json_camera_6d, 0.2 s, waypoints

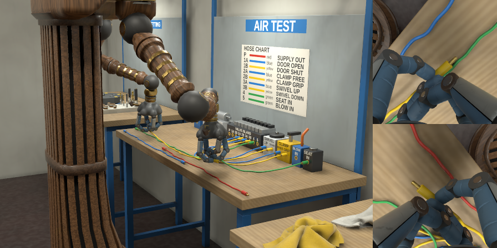R 119 167 2119, 8 100 5, -48 0 88, 0, tips 0 35 115, 13 1 157, 1 -7 140, -10 2 156. L -207 44 2723, -8 93 35, -45 -35 82, 0, tips 0 -36 116, 11 -2 158, 0 6 140, -12 -2 158. Base. Camera 628, 0 -98 -20
{"right": {"position": [0.119, 0.167, 2.119], "rotation": [-0.874, 0.093, -0.477, -0.479, -0.001, 0.878], "gripper": 0.000, "thumb": [0.000, 0.035, 0.115], "index": [0.013, 0.001, 0.157], "middle": [0.001, -0.007, 0.140], "ring": [-0.010, 0.002, 0.156]}, "left": {"position": [-0.207, 0.044, 2.723], "rotation": [-0.890, 0.089, -0.447, -0.448, -0.350, 0.823], "gripper": 0.000, "thumb": [0.000, -0.036, 0.116], "index": [0.011, -0.002, 0.158], "middle": [0.000, 0.006, 0.140], "ring": [-0.012, -0.002, 0.158]}, "base": [0.000, 0.000, 0.000]}

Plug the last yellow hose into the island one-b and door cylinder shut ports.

{"right": {"position": [0.123, 0.162, 2.125], "rotation": [-0.861, 0.093, -0.500, -0.503, 0.000, 0.865], "gripper": 0.000, "thumb": [0.000, 0.034, 0.120], "index": [0.005, 0.002, 0.152], "middle": [0.000, -0.013, 0.131], "ring": [-0.004, 0.001, 0.151]}, "left": {"position": [-0.203, 0.040, 2.725], "rotation": [-0.902, 0.083, -0.424, -0.425, -0.352, 0.834], "gripper": 0.000, "thumb": [0.000, -0.034, 0.122], "index": [0.004, -0.001, 0.153], "middle": [0.000, 0.012, 0.132], "ring": [-0.005, -0.002, 0.153]}, "base": [0.000, 0.000, 0.000]}
